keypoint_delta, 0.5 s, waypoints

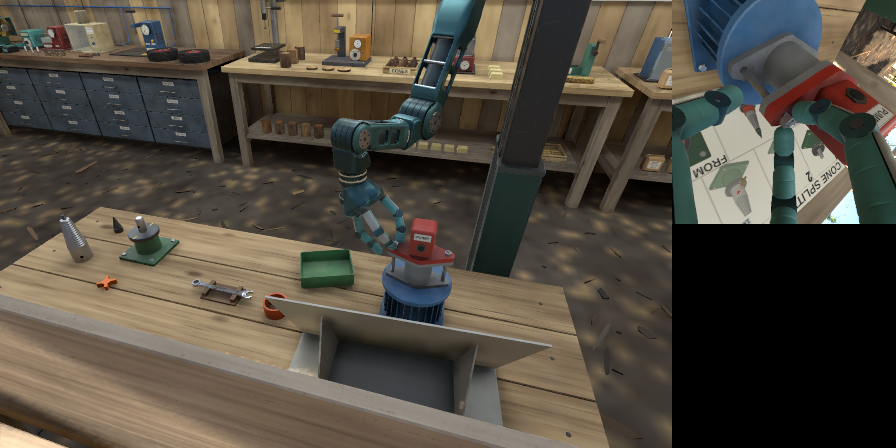R 116 489 650, 56 72 -41, 58 -70 -43, 35, tips 0 -47 153, 15 9 154, -12 7 152. Base. Camera 692, -1 56 83, 100 1 0

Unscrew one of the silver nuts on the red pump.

R484499434533491593527513648t500500500i489494494m503498499 B500500500
